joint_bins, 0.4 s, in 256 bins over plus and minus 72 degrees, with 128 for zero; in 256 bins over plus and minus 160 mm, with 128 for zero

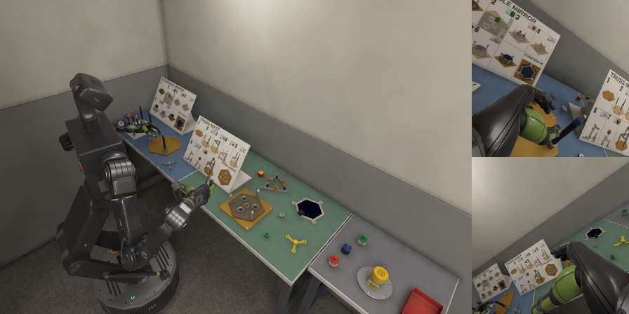R joints -14 39 73 122 -66 91 -132, 275 -380 377, 23 92 -31, 97 -25 0, 96, tips 15 -12 123, 21 106 124, 4 106 125, -13 107 122, -28 104 102. L joints -34 39 28 107 107 -32 11, 393 381 122, 48 -80 -37, -86 -51 0, 29, tips 15 -25 125, 24 -68 125, 7 -68 125, -10 -40 66, -21 -39 60. Torso joints 440. Base. Camera -64 -1099 1141, 46 63 -63, 82 -57 4

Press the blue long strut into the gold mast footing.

128 128 128 128 128 128 128 255 128 128 128 128 128 128 128 128 128 128 128 128 128 128 128 118 156 128 140 102 131 159 77 128 128 128 128 128 128 128 128 128 128 128 128 128 128 128 128 128 128 128
